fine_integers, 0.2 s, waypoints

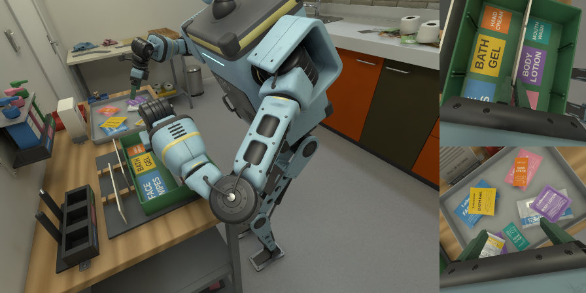R 397 -446 934, 40 -14 -91, -34 -94 -1, 110. L 388 33 885, 2 -43 -90, -100 -6 0, 9. Base. Camera 440 701 1352, -29 -75 -59, -90 42 -9
39675,-44566,93383,29595,-5259,6572,11000,38808,3328,88522,20420,-19161,4555,859,0,0,0

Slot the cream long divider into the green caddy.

39649,-44453,93328,29594,-5258,6575,11000,38794,3318,88564,20381,-19134,4600,1966,-6,-10,0
